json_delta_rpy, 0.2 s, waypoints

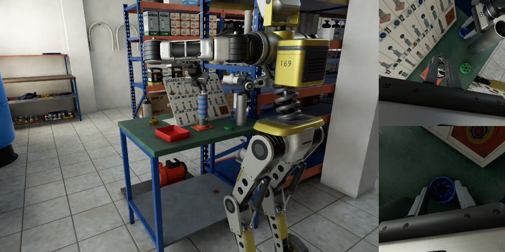R 460 -172 21, 23 25 -94, 75 -67 0, 52. L 443 90 216, 33 -58 -75, -87 -49 -1, 15. Base. Camera -651 853 426, 81 -50 -30, -53 -85 -2

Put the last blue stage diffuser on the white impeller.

{"right": {"position": {"x": 2.3, "y": -0.2, "z": 37.2}, "rotation": {"roll": 0.2, "pitch": -0.1, "yaw": 0.0}, "grip": 0.44}, "left": {"position": {"x": 0.7, "y": 1.1, "z": -28.6}, "rotation": {"roll": 1.7, "pitch": 1.7, "yaw": 0.1}, "grip": 0.08}, "base": {"forward": -0.2, "left": 0.0, "turn_left": 0.0}}
